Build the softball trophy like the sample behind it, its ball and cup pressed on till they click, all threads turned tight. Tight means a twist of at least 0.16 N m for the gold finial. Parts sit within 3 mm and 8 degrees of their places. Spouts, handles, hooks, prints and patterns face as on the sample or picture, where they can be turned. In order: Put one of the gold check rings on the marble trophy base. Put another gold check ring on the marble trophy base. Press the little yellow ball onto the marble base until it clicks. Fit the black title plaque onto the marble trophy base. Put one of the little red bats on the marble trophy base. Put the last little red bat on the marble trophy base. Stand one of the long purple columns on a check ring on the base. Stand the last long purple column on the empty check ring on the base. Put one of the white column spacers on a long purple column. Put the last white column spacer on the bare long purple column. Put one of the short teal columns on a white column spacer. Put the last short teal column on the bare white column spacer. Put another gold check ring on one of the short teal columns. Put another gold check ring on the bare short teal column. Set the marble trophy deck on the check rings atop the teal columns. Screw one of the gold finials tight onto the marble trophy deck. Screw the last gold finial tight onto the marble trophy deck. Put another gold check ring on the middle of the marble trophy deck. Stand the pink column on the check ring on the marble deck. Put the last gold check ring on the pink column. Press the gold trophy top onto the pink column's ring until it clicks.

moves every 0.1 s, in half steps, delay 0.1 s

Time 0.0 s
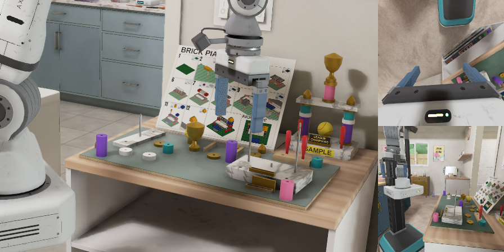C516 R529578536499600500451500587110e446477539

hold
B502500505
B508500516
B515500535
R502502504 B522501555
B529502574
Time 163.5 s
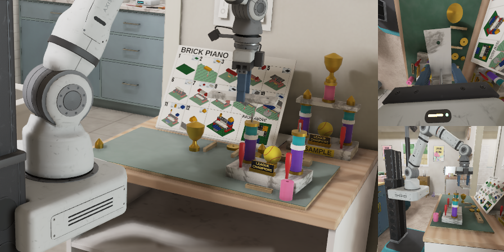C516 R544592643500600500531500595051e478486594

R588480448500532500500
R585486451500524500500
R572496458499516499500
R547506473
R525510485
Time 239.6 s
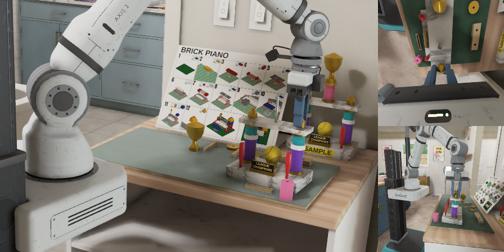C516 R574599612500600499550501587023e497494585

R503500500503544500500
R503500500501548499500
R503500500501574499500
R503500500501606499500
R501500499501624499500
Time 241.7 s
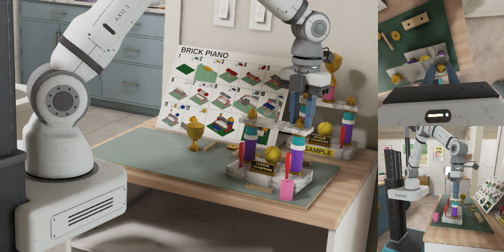C516 R574599612500600500582500443029e497494584

R500500500499372499500
R500500500500372497500
R500500500500372500500
R500498500500372500500
R500500500499370499500
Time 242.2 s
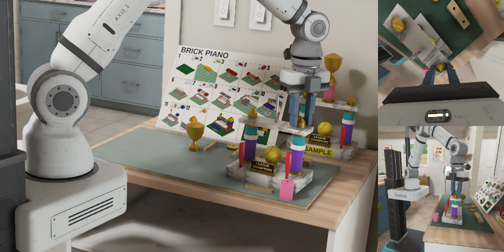C516 R574599612500600500587500549029e497494584

R500500500499370499500
R499500499500372500500
R500500500500372500500
R500500500499372499500
R500498500499372499500
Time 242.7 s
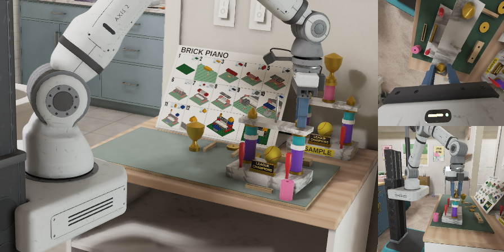C516 R574599612500600500494500600029e497494584

R500498500499372499500
R500500500500372500500
R500500500500370500500
R500500500499370499500
R501500499499372499500
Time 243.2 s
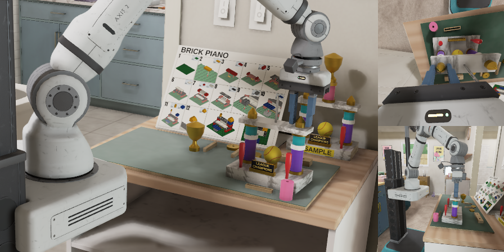C516 R574599612500600500408500539029e497494584

R499500499499372499500
R500500500500372500500
R500500500500372500500
R500498500500372500500
R500500500500372497500
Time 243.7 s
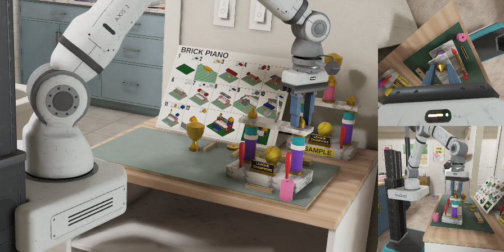C516 R574599612500600500425500434029e497495584

R500500500500372497500
R500500500499380499500
R500498500500420500500
R500498500500466500500
hold
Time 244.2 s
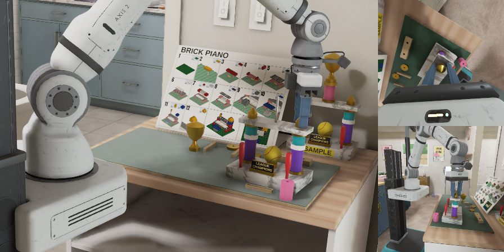C516 R574599612500600500514500401029e497494584

R500500500
hold
R500500500500508500483
R500500500500520500500
R500500500500550500500
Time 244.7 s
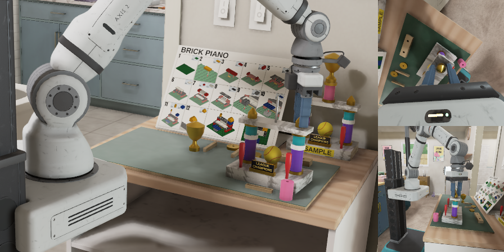C516 R574599612500600500514500401029e497494584

R500500500501588501500
R499500501501616501500
R499500501501626501500
R499500501501610501500
R499500501501580501500
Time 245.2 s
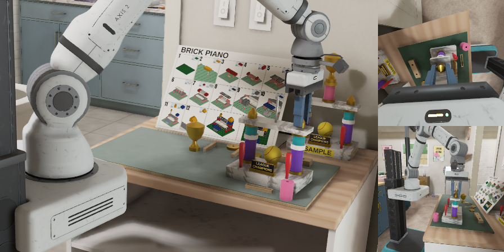C516 R574599612500600499435499424023e497494584

R499500501503554500500
R500500503503544500500
R500500503503542500500
R500500503503542500500
R500500503503560500500
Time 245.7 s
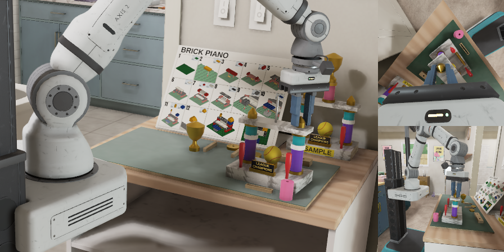C516 R574599612500600499408500461023e497494584

R500500503503592500500
R500500503503618500500
R500500503503628500500
R500500503503628500500
R501500501503628500500
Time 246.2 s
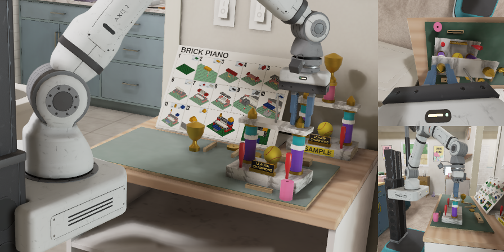C516 R574599612499600499411500547023e497494584

R501500501503628500500
R503500503503630500500
R503500503503630500500
R503500500503628500500
R503500500501628499500
